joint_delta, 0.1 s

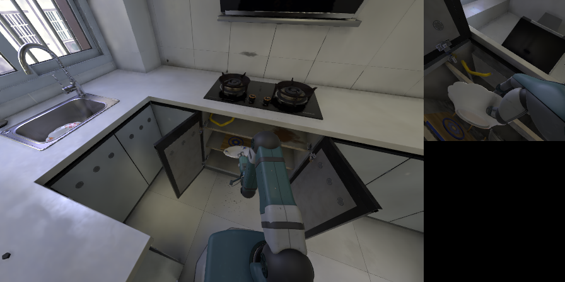R joints -4 68 120 -104 0, 609 52 531, 86 6 -51, 51 3 86, 0, tips 14 39 122, 24 53 124, 8 54 124. Torso joints 319. Base. Head 6 46. Camera 21 181 1272, 69 7 -72, 10 -100 0

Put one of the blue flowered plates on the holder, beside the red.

R507605349486498500t502514494i497491496m498488492 E499500
